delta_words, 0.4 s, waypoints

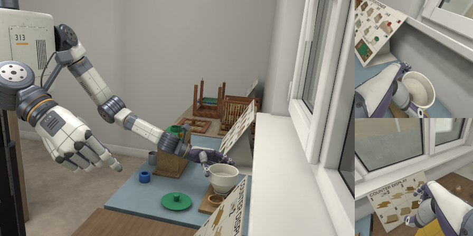R -119 231 502, 61 71 35, 49 0 -87, 40, tips 15 9 124, 15 85 125, 6 44 74, -10 40 66, -22 39 59. L 184 472 961, 61 47 -64, -72 0 -69, 96, tips 15 26 115, 21 -120 116, 4 -119 118, -12 -120 114, -28 -115 94. Base. Camera 585, 1 28 96, 100 -5 0

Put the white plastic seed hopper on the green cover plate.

R right 0 close 1t500500500i500500500m500500500r500500500l500500500 L right 6 down 6 near 5 tipaway 0t500498501i500503502m500501500r500501501l500500500 B500500500
